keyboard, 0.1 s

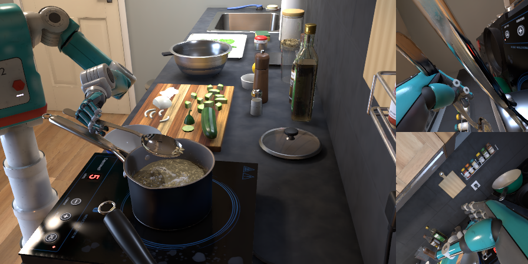R -421 139 689, 70 -11 70, 71 13 -69, 63, tips 10 -8 81, 14 69 82, 3 70 83, -8 70 80, -19 69 68. L -195 353 663, 58 49 -65, 56 34 75, 0, tips 9 -48 71, 13 -23 79, 3 -19 75, -7 -28 36, -15 -28 34. Camera 556, -1 47 88, 100 3 0

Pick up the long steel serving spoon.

L> w1 l1
